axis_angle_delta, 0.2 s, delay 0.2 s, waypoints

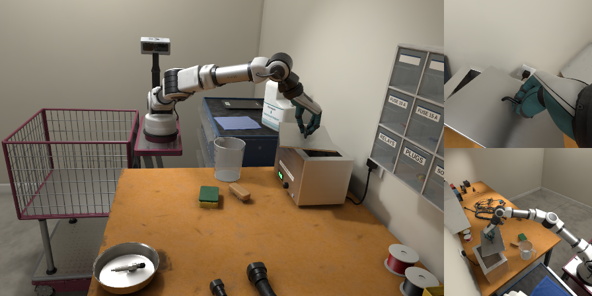R 755 -690 1114, 3 12 -99, 96 -26 -1, 0, tips 15 42 123, 21 52 125, 4 50 123, -12 49 121. Camera 296 -1665 1463, 17 91 -38, 99 -16 6

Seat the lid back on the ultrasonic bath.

position: 4.6 5.0 -1.8; rotation: 0.02 -0.02 1.00 13.4; thumb: 0.0 0.8 -0.3; index: -0.1 -0.9 -0.3; middle: 0.0 -0.1 0.0; ring: 0.0 -0.2 -0.2
